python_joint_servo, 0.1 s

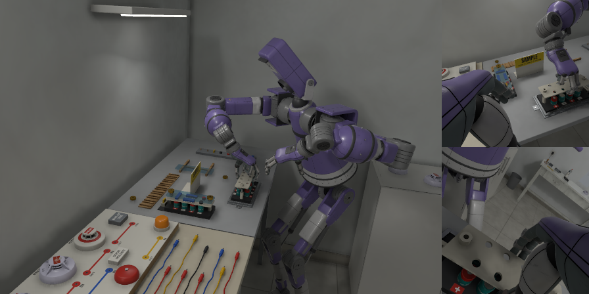R joints 117 28 -99 106 122 -66 -73, 351 16 906, -2 1 -100, -77 64 2, 53, tips 16 11 124, 24 79 125, 7 79 125, -10 43 56. L joints 116 96 -73 115 129 -73 -13, 361 297 1062, -27 -32 -91, -76 64 0, 96, tips 15 12 123, 21 -106 124, 4 -106 125, -13 -107 122. Torso joints 398. Base. Camera 1111 1274 1582, -42 -84 -35, -90 43 5
right.servo_j([2.037, 0.490, -1.726, 1.852, 2.137, -1.150, -1.267])
right.gripper.move(0.053)
right.move_thumb(0.016, 0.011, 0.124)
right.move_index(0.024, 0.079, 0.125)
right.move_middle(0.007, 0.079, 0.125)
right.move_ring(-0.010, 0.043, 0.056)
left.servo_j([2.017, 1.673, -1.278, 2.005, 2.259, -1.280, -0.233])
left.gripper.move(0.096)
left.move_thumb(0.015, 0.012, 0.123)
left.move_index(0.021, -0.106, 0.124)
left.move_middle(0.004, -0.106, 0.125)
left.move_ring(-0.013, -0.107, 0.122)
torso.move(0.398)
base.move(0.000, 0.000, 0.000)

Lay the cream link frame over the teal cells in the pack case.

right.servo_j([2.033, 0.489, -1.727, 1.851, 2.133, -1.148, -1.269])
right.gripper.move(0.038)
right.move_thumb(0.017, 0.026, 0.123)
right.move_index(0.023, 0.072, 0.125)
right.move_middle(0.007, 0.071, 0.124)
right.move_ring(-0.010, 0.042, 0.056)
